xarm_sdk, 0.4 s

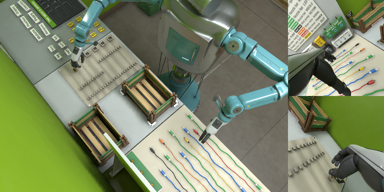R 518 -452 128, 0 1 -100, 100 8 0, 18, tips 15 30 125, 23 63 126, 7 63 125. L 407 389 219, 0 0 -100, -100 0 0, 96, tips 15 12 123, 21 -106 124, 4 -106 125. Base. Camera 868 335 1476, -30 -24 -92, -64 77 0
right.set_servo_cartesian([517.8, -451.5, 127.7, 179.8, -0.4, 94.9])
right.set_gripper_position(162)
right.move_thumb(15.0, 30.0, 124.8)
right.move_index(23.4, 63.1, 125.7)
right.move_middle(6.6, 63.4, 125.1)
left.set_servo_cartesian([407.3, 389.0, 219.2, 179.9, 0.0, -90.0])
left.set_gripper_position(850)
left.move_thumb(15.2, 12.0, 123.1)
left.move_index(21.2, -105.7, 124.2)
left.move_middle(4.1, -106.2, 125.3)
base.move(0.0, 0.0, 0.0)

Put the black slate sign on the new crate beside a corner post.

right.set_servo_cartesian([541.6, -506.5, 109.1, 179.8, -0.2, 81.7])
right.set_gripper_position(160)
right.move_thumb(15.1, 30.0, 124.7)
right.move_index(23.4, 63.2, 125.6)
right.move_middle(6.6, 63.5, 125.0)
left.set_servo_cartesian([407.2, 389.0, 219.4, 179.9, 0.0, -90.0])
